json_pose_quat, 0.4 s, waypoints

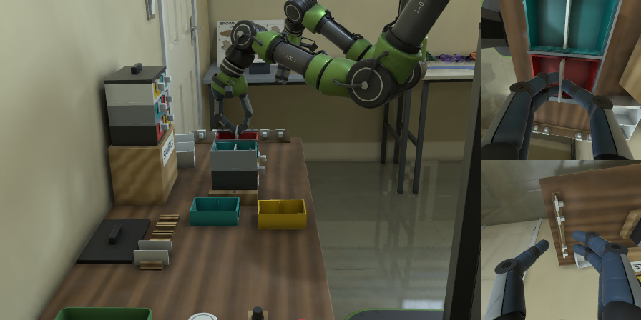R 410 -427 216, 25 0 -97, 2 100 1, 36, tips 0 -27 146, 12 26 146, -12 26 146. L 532 -91 151, -13 0 -99, 99 -4 -13, 0, tips 0 7 144, 12 -8 146, -12 -7 146. Base. Camera 440 1188 542, 6 -94 -35, -100 -6 -3
{"right": {"position": [0.410, -0.427, 0.216], "rotation": [0.127, 0.011, 0.992, 0.002], "gripper": 0.036, "thumb": [0.000, -0.027, 0.146], "index": [0.012, 0.026, 0.146], "middle": [-0.012, 0.026, 0.146]}, "left": {"position": [0.532, -0.091, 0.151], "rotation": [0.046, -0.718, -0.693, 0.047], "gripper": 0.000, "thumb": [0.000, 0.007, 0.144], "index": [0.012, -0.008, 0.146], "middle": [-0.012, -0.007, 0.146]}, "base": [0.000, 0.000, 0.000]}

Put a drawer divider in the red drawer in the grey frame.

{"right": {"index": [0.012, 0.026, 0.147]}, "left": {"position": [0.532, -0.089, 0.132], "thumb": [0.000, -0.019, 0.128], "index": [0.012, 0.017, 0.132], "middle": [-0.012, 0.019, 0.131]}}
